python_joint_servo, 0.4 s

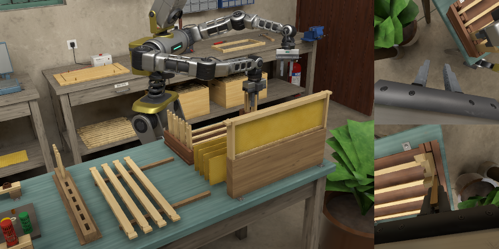R joints 82 -5 -92 59 -97 85 -81, 484 71 124, 0 0 -100, 57 82 0, 9. L joints 109 27 -126 51 -43 73 112, 603 222 240, 5 -29 -96, -98 -17 0, 30. Torso joints 449. Base. Camera 965 -1546 801, -43 80 -42, 89 44 -6
right.servo_j([1.428, -0.083, -1.600, 1.029, -1.685, 1.487, -1.414])
right.gripper.move(0.009)
left.servo_j([1.895, 0.470, -2.207, 0.887, -0.759, 1.279, 1.959])
left.gripper.move(0.030)
torso.move(0.449)
base.move(0.000, 0.000, 0.000)

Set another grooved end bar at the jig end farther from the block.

right.servo_j([1.427, -0.083, -1.601, 1.031, -1.686, 1.485, -1.412])
right.gripper.move(0.036)
